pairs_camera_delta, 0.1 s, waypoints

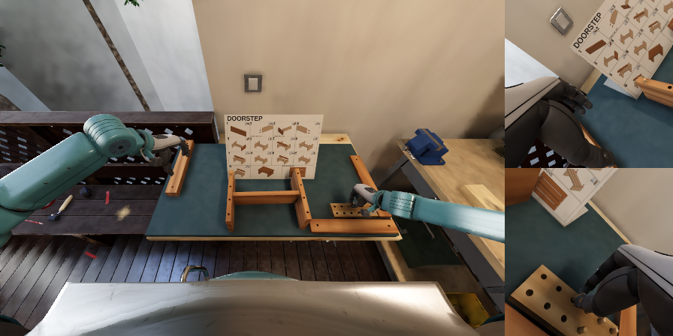R 409 142 688, 0 62 79, -1 -79 62, 0, tips 15 36 125, 16 54 126, 7 44 65. L -246 -19 562, 0 62 78, -32 74 -59, 72, tips 15 -3 124, 21 -90 126, 4 -90 125. Base. Head 0 52. Camera 704, 0 -62 -78

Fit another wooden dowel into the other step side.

R: position x=-11 y=-22 z=-28 rotation rx=-0.3 ry=-0.3 rz=+0.2 thumb thumb_x=+1 thumb_y=+9 thumb_z=-3 index index_x=+1 index_y=-9 index_z=-3 middle middle_x=+0 middle_y=+1 middle_z=-1 | L: position x=-1 y=+0 z=+0 rotation rx=+0.0 ry=-0.2 rz=-0.6 grip=-1 thumb thumb_x=+0 thumb_y=+0 thumb_z=+0 index index_x=+0 index_y=+0 index_z=+0 middle middle_x=+0 middle_y=+0 middle_z=+0 | base forward=+0 left=+0 turn_left=+0.0 | head pan=+0.6 tilt=-1.0
